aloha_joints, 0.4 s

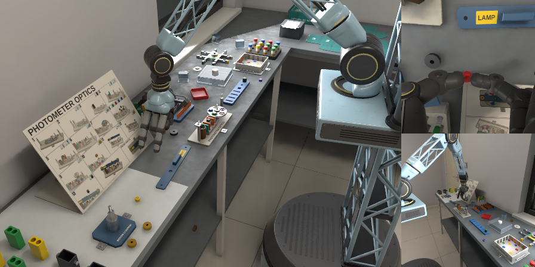R joints 2 43 24 104 -27 39 -43, 697 180 64, 0 0 -100, 16 99 0, 8, tips 0 -18 158, 30 109 169, 0 14 160, -30 108 170. Torso joints 493. Base. Camera 255 1297 888, 22 -79 -58, -97 -25 -1
[0.040, 0.745, 0.424, 1.810, -0.463, 0.683, -0.758, 0.05, 0.000, -0.018, 0.158, 0.030, 0.109, 0.169, 0.000, 0.014, 0.160, -0.030, 0.108, 0.170, 0.493, 0.000, 0.000, 0.000]

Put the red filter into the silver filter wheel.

[0.083, 0.637, 0.446, 1.850, -0.388, 0.745, -0.729, 0.00, 0.000, -0.012, 0.155, 0.030, 0.102, 0.173, 0.000, 0.005, 0.156, -0.030, 0.101, 0.174, 0.493, 0.000, 0.000, 0.000]
